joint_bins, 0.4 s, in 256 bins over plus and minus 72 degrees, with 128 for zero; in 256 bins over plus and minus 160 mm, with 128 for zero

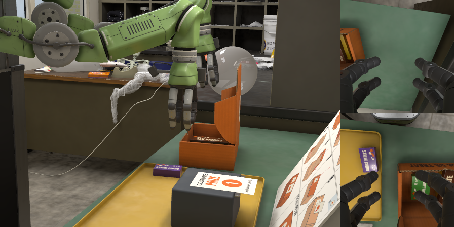R joints -30 -13 79 43 53 -138 -10, 454 22 121, 1 1 -100, -5 100 1, 57, tips 19 -37 146, 18 36 147, -18 36 147, -18 -36 146. L joints 27 -27 88 58 58 -137 -62, 465 369 177, 21 0 -98, -2 100 0, 53, tips 18 34 147, 18 -34 147, -18 -35 146, -18 35 146. Torso joints 704. Base. Camera 669 -995 369, -23 95 -22, 97 24 3

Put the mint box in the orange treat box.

142 105 136 145 131 125 113 116 128 128 128 128 128 128 128 128 128 128 128 128 128 128 128 128 128 128 128 107 128 128 128 128 128 128 128 128 128 128 128 128 128 128 128 128
